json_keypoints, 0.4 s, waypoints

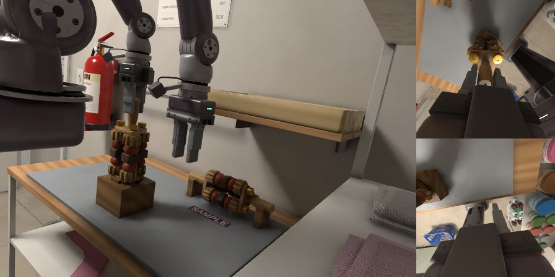R 332 -232 252, 0 0 -100, 0 -100 0, 31. L 383 28 309, 0 0 -100, -94 -35 0, 38. Base. Camera -109 -621 405, 78 59 -19, 62 -77 14
{"right": {"points": [331.5, -232.7, 371.8, 332.0, -206.8, 251.9, 332.0, -257.8, 251.8]}, "left": {"points": [383.8, 28.2, 429.1, 356.2, 17.7, 309.2, 410.5, 38.2, 309.0]}, "base": [0.0, 0.0, 0.000]}

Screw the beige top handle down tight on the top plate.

{"right": {"points": [331.4, -232.5, 371.9, 332.0, -206.6, 252.0, 331.9, -257.6, 251.8]}, "left": {"points": [384.4, 27.9, 429.6, 376.3, -0.3, 309.6, 392.0, 55.6, 309.5]}, "base": [-0.1, 0.0, 0.000]}
